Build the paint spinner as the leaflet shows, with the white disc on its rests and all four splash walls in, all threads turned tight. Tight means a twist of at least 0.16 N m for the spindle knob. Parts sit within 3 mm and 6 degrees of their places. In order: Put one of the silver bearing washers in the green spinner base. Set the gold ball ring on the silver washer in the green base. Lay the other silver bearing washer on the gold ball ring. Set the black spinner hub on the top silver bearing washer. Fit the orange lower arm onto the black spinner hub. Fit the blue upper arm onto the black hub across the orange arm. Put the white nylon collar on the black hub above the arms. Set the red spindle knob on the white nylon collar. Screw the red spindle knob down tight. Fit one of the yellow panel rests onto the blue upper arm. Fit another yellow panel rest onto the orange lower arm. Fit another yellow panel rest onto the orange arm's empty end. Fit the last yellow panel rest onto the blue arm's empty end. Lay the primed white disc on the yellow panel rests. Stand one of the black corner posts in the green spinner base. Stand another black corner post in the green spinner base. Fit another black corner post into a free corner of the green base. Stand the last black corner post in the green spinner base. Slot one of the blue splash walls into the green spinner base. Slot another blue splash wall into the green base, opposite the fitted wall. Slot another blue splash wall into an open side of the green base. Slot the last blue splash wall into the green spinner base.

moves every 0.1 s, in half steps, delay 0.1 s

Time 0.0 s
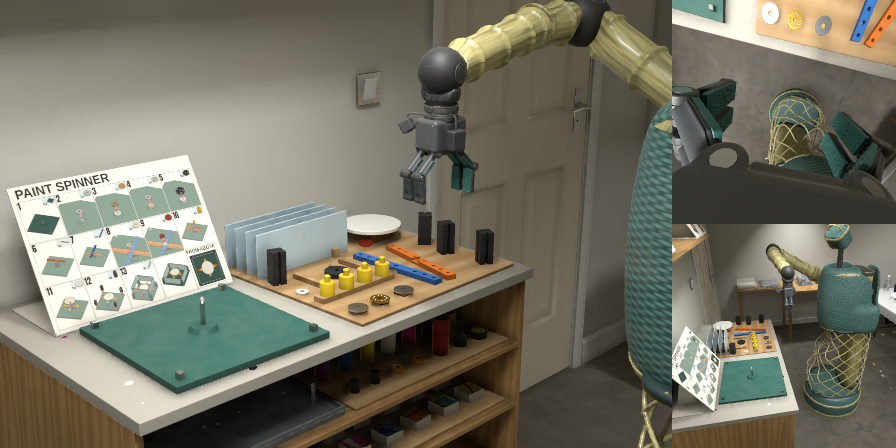C517 R547617676500600501578500562112e632544761

hold
B500500502
B500500507
B501500514
B502500522
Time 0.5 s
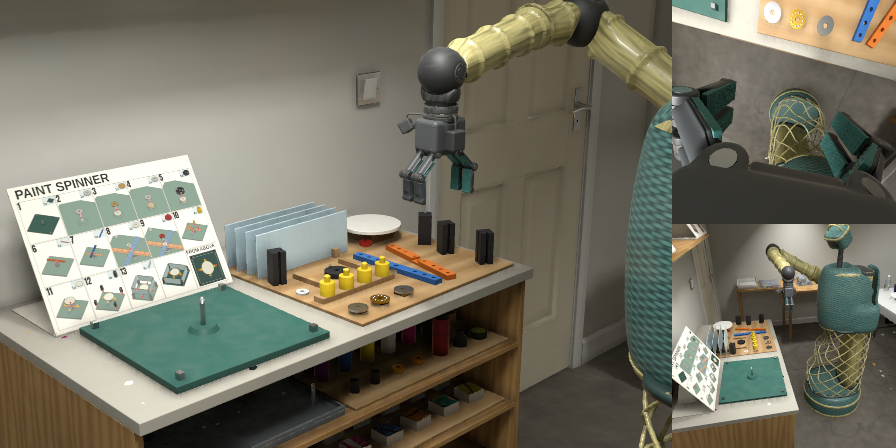C517 R547617674500600501577500563112e631544761

R498500498 B502500530
B502500536
B502500542
R500500498 B503500549
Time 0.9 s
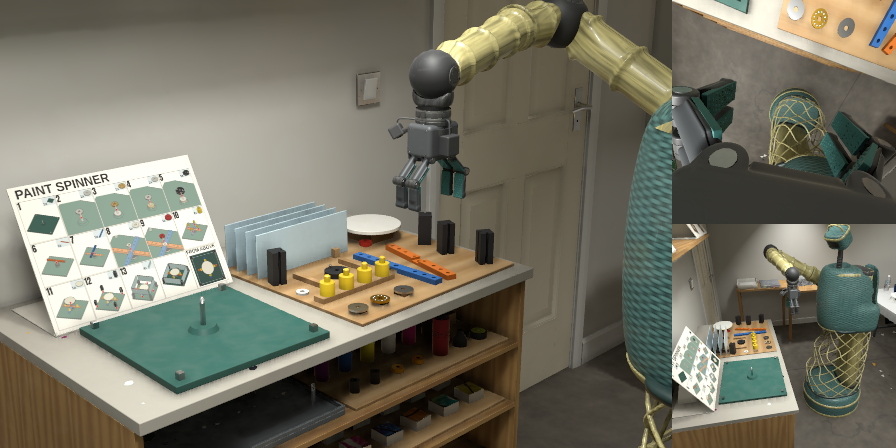C517 R542617663500600501571500570112e619544757

B503500555
B503500561
B504500566
B505500570
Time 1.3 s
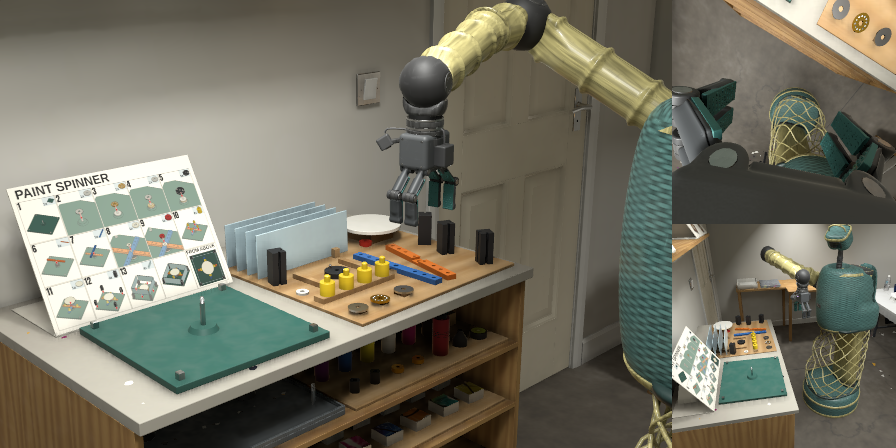C517 R537617641499600500558500581112e598544747

R500500498 B504500574
B504500578
B505500580
B505500582
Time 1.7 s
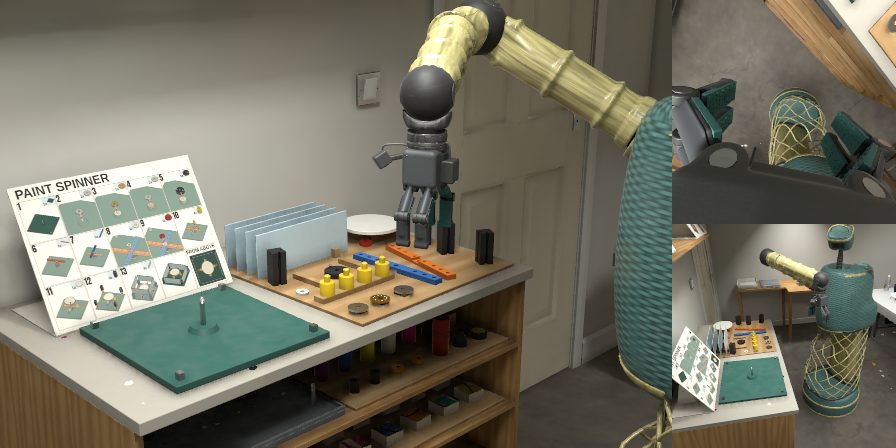C517 R536617611499600500538500592112e571544729

B505500584
B505500585
B505500585
B505500585
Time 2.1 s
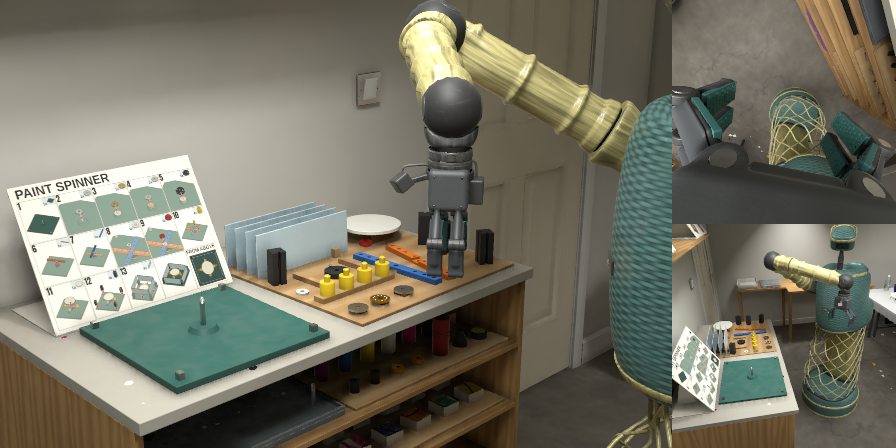C517 R542617579499600500514500599112e548544702

B505500584
B505500583
B505500580
B505500577
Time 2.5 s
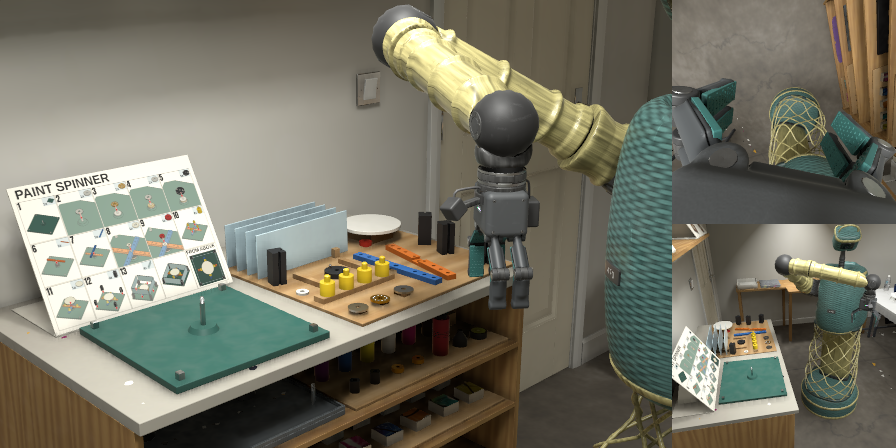C517 R557617549499600500489500599112e531544670

B505500573
B504500569
B504500565
B504500560
